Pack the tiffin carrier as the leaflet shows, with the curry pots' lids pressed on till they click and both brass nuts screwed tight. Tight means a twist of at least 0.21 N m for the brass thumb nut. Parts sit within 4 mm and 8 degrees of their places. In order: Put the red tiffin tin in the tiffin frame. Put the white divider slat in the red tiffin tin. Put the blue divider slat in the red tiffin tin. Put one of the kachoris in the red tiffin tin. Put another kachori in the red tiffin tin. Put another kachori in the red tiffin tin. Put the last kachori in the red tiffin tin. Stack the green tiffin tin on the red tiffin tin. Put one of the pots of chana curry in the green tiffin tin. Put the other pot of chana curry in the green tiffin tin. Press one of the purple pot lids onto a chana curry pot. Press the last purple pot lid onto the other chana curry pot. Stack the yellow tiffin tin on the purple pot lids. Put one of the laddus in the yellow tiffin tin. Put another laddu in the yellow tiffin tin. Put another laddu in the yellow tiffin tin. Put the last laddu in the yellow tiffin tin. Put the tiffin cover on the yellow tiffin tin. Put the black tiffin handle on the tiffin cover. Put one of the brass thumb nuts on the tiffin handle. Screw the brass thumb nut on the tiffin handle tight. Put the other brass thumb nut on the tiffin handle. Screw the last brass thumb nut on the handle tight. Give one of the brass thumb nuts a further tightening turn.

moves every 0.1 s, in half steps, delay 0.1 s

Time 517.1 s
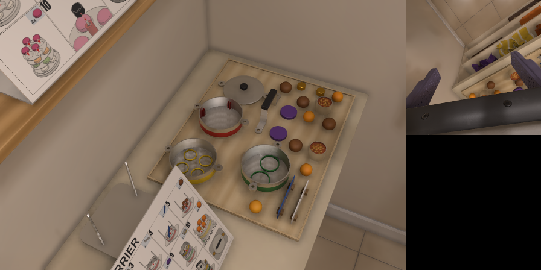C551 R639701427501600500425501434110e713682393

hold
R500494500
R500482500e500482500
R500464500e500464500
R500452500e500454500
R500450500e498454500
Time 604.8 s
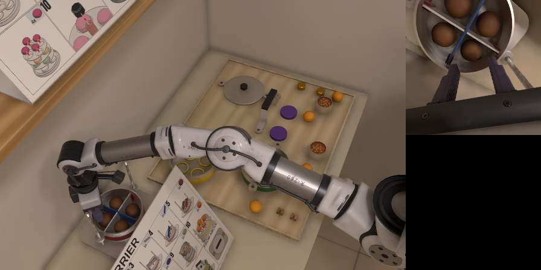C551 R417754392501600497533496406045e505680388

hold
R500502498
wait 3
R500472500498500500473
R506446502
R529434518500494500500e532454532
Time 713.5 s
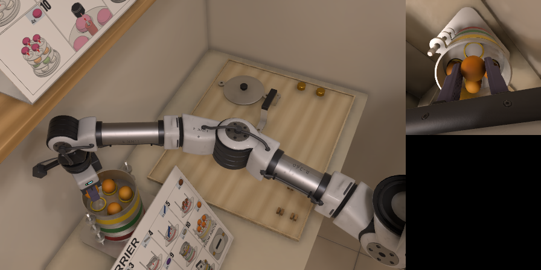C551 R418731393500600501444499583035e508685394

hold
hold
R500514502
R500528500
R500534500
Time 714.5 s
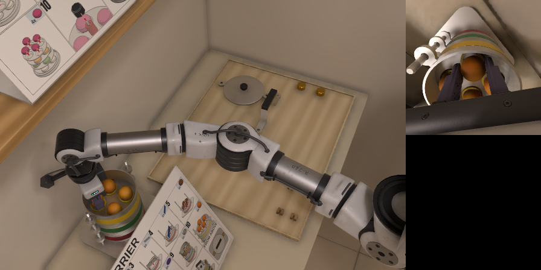C551 R418743393500600501444499583035e509691397

R500510500
hold
hold
hold
R500500500500500500514
R500500500500500500508
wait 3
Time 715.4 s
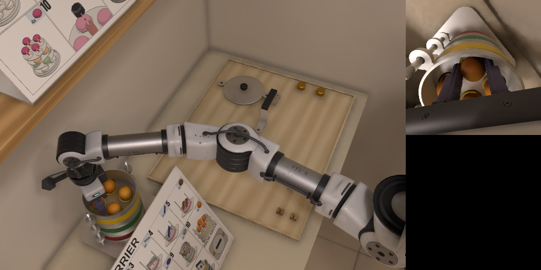C551 R418744393500600501444499583040e509691397

hold
R500494500
R500486500
R500466500
R502444500
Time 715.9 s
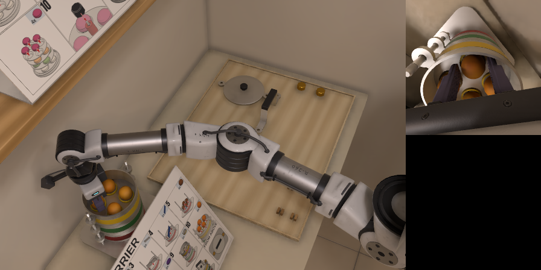C551 R418741393500600501444499583043e509690397

R525438508500498500500
R566454525500494498500
R597478543500492500500
R613498549498490500500
R617508551498490498500e609516592
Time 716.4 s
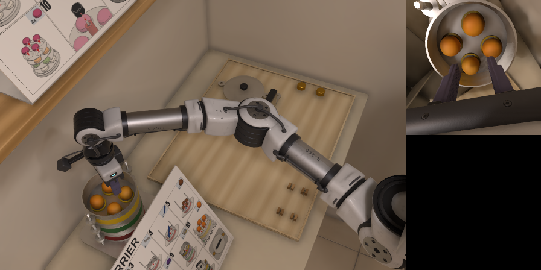C551 R437731401499600501440498580043e526685415

R616512555500490498500
R610514562500490498500
R605514572498488498500
R598512582498488498500
R592512589498490498500
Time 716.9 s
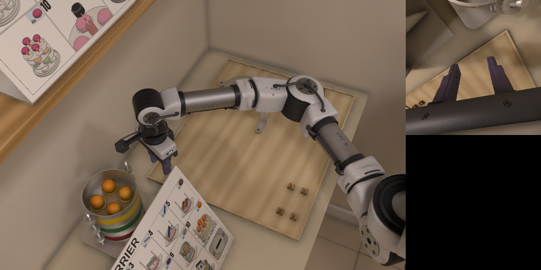C551 R465734418500600501432499573043e555688431

R587512595498490498500
R583514596500488500500
R579514600500488500500
R575512602500488498500
R570510604500490498500
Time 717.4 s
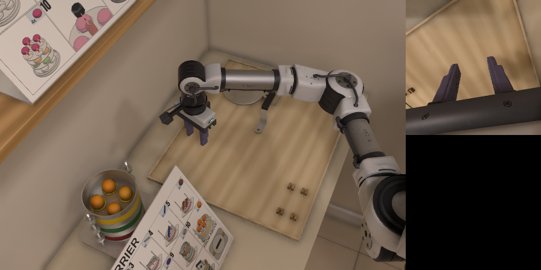C551 R488738445500600501424500566043e577691436

R568510605500490500500e552510502
R566512607500490500500e540510501
R566512607502488500500e534512501
R566510607502488500500e526504500
R566512607500490500500e516502499
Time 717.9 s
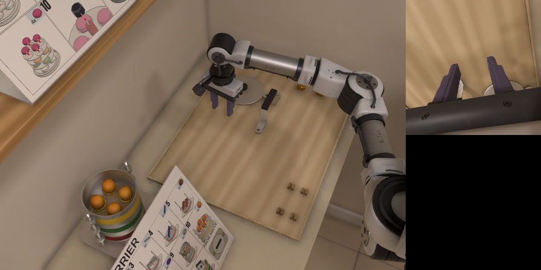C551 R506740474500600500418500557043e588693436

R566512607500490498500
R566512607502488498500
R566512605502488500500
R564512605502490500500
R554526588502492500500
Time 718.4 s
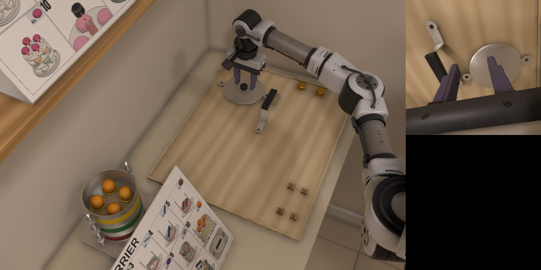C551 R524744503500600500413500549043e585693436

R534548559502494500500
R516556529
R501546510
R498528502
hold
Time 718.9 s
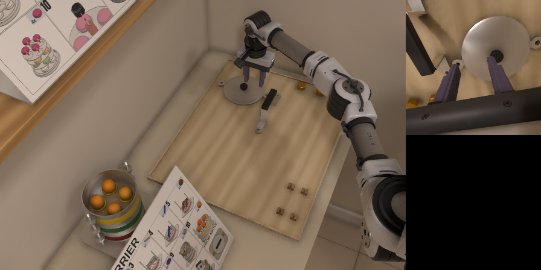C551 R529755511500600500411500546043e580698436

R500502500
hold
hold
B501497502
B503490505
R500502500 B507481510
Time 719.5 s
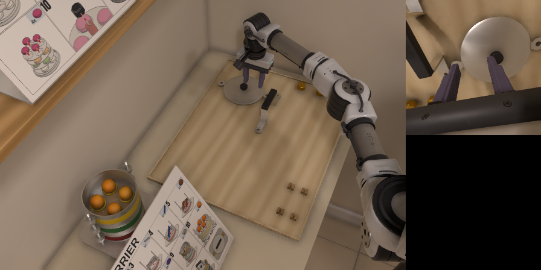C551 R528755511500600501411500546043e580698437

B509473514
B510471515
B508475513
B506483509
hold
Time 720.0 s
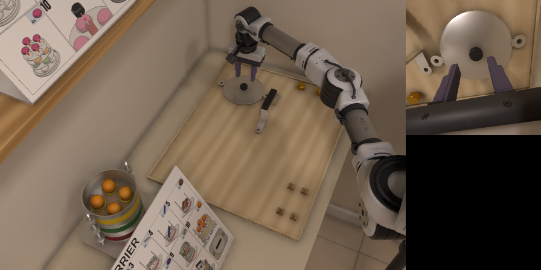C551 R522755520500600501409500542043e578698448

hold
hold
hold
hold
hold
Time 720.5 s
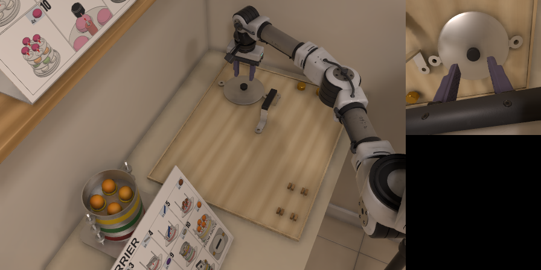C551 R521755520500600501409500542043e578698448

hold
R500520500500500500496
R500542500
R498554500500498500500
R498552500500498500506
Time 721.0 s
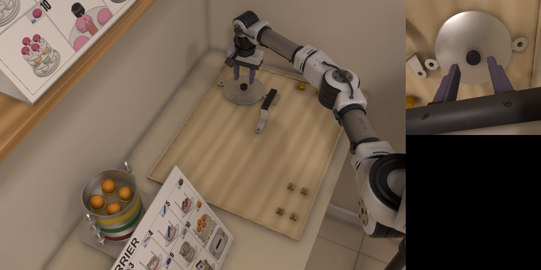C551 R521763520500600501409500541039e577702448

R500540500
R502526500
R502512502
hold
hold
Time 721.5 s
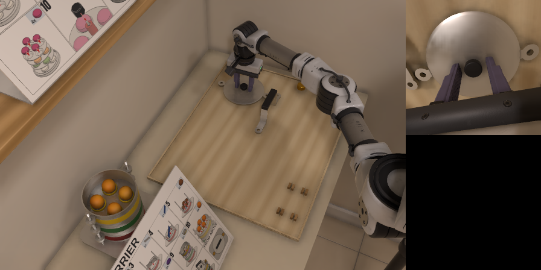C551 R521769520500600501409500541039e576705448

hold
hold
hold
R500500500500500500461
hold
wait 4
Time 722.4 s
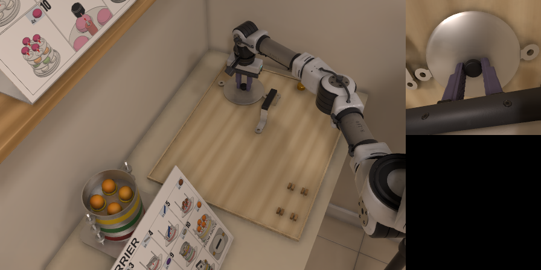C551 R521769520500600501409500541025e576705448

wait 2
R500482500
R498460498
R495428492500504500500
R485406481500508500500
R467402457500516500500
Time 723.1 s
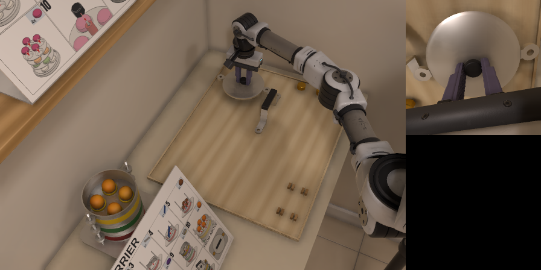C551 R520755518500600501410500543025e578698448

R449416434498524500500
R436440415498530500500
R429460404500534500500
R425470400500538500500
R423472398498538500500
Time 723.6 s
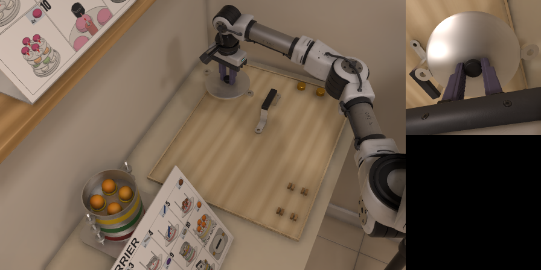C551 R503740496501600502426499567025e580691448

R421474398498538500500
R423474400500536500500e462494495
R423474398500536500500
R423474398498538502500
R423472400500538502500
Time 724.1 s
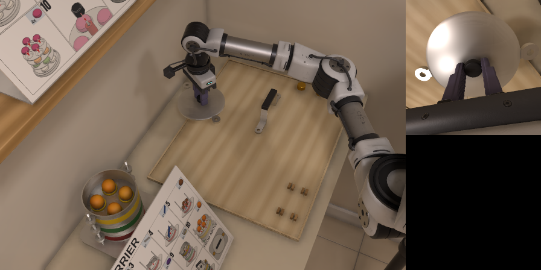C551 R482733468501600501454499589025e569688447

R425474400500538500500
R425474400500538500500
R425474400500536500500
R423472400500536500500
R423472400500538500500
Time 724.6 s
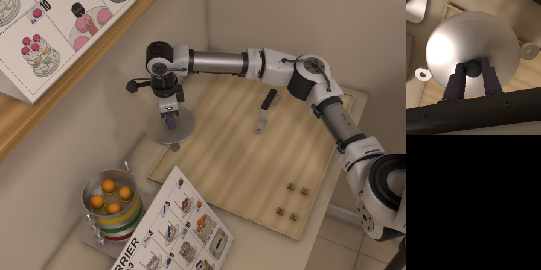C551 R462726441501600501487499599025e551683440

R425474400500538502500
R425474400500538502500
R425472400500538500500
R423474400500536500500
R423474400500536500500e417490426
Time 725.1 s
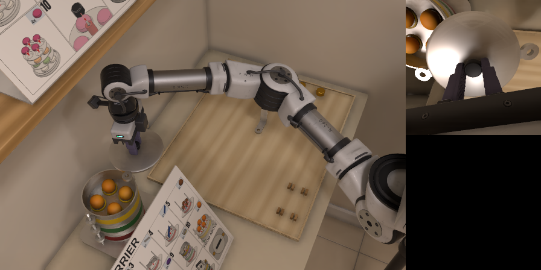C551 R441719414501600501523499597025e529678426

R427476404500536502500
R444498424500528502500
R460518447502520500500
R478530472500510500500
R493530491
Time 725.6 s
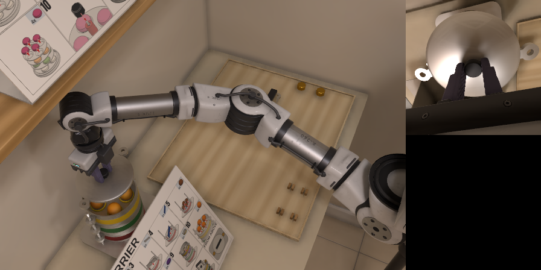C551 R427720396501600501544498590025e514678411

R502518502
hold
hold
hold
R500504498
R502510498502500500500
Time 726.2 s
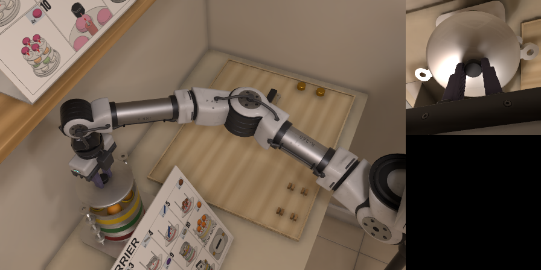C551 R427722396501600501544499590025e515680412

R502514498
R502514500
R500514500
R500512500
R500508500
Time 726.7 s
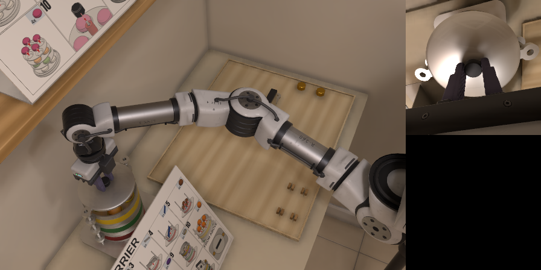C551 R428726396501600502544498590025e515681413

hold
hold
hold
R500512500
R500526500
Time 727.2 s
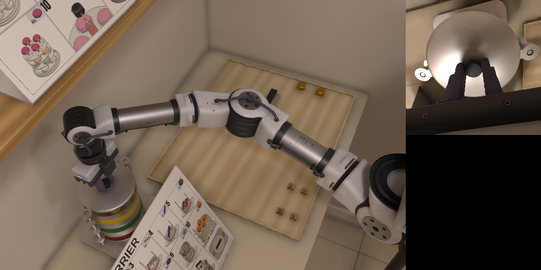C551 R428728396501600502544498590025e515682414

R500528500
R500520500
hold
hold
R500500498
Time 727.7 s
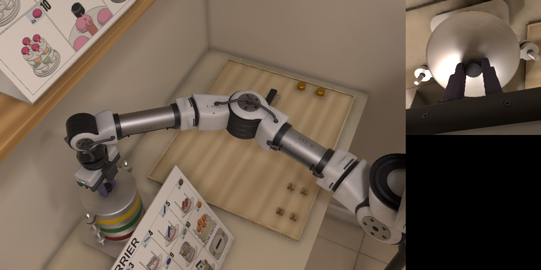C551 R428732396501600502544498590025e516684415

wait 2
R500500500
R500502500500500500540
R500502500500500500540
R500502500500500500540
R500502500500500500540
R500502500500500500540
R500500500500500500540
R500498500500500500540
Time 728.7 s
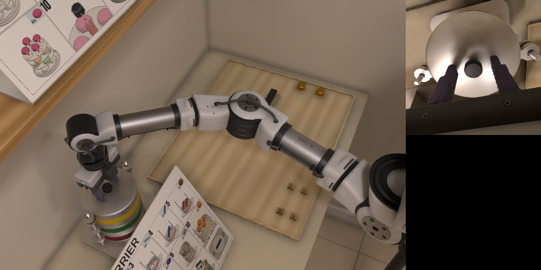C551 R428733396501600502544498590065e516684415

R500498500500500500537
hold
hold
hold
hold
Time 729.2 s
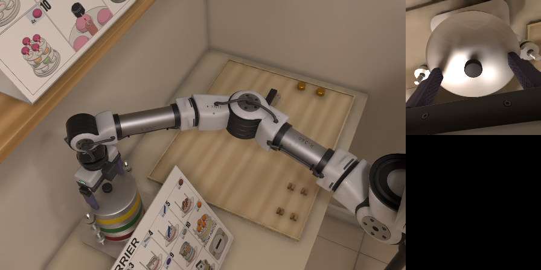C551 R428733396501600502544498590102e516684415

R500490500
R500470500
R506444504
R513418513
R538428533
